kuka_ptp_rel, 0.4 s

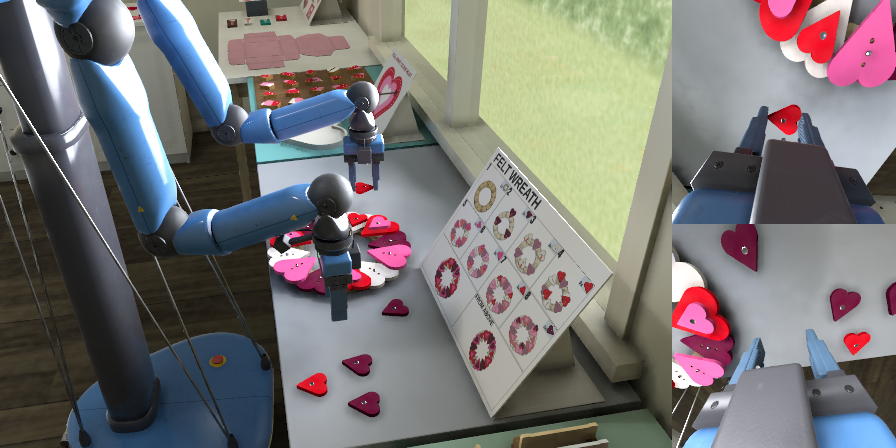R joints 14 1 112 0 -113 -20, 420 -299 68, 0 0 -100, 10 -99 0, 61. L joints -8 15 93 0 -108 -85, 519 157 60, 0 0 -100, -100 5 0, 44. Torso joints 648. Base. Camera 392 -1194 795, 3 85 -53, 100 -7 -4

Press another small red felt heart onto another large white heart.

R: PTP_REL {A1 -0.09, A2 0.07, A3 -0.12, A4 -0.04, A5 0.02, A6 0.08}
L: PTP_REL {A1 -14.69, A2 -7.52, A3 11.12, A4 0.03, A5 -3.83, A6 17.81}
L: GRIP(42.6)
